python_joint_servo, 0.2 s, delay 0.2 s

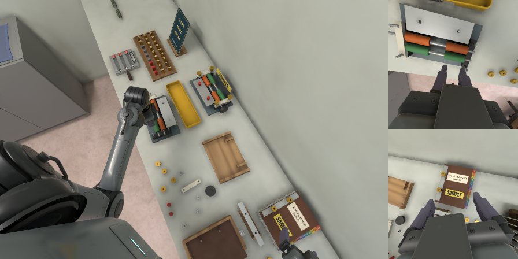R joints -34 -6 23 135 -43 -61 25, 330 -300 202, 57 0 -82, 0 -100 0, 94. L joints -9 -5 30 109 0 -99 -54, 327 418 119, 0 1 -100, -41 -91 -1, 30. Torso joints 595. Base. Head 42 69. Camera 202 37 902, 27 24 -93, 66 -75 0
right.servo_j([-0.587, -0.113, 0.409, 2.364, -0.755, -1.067, 0.429])
right.gripper.move(0.094)
left.servo_j([-0.150, -0.085, 0.529, 1.910, -0.008, -1.733, -0.950])
left.gripper.move(0.030)
torso.move(0.595)
base.move(0.000, 0.000, 0.000)
head.move(0.725, 1.200)

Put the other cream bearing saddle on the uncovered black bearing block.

left.servo_j([-0.387, -0.109, 0.258, 2.097, 0.014, -1.695, -0.683])
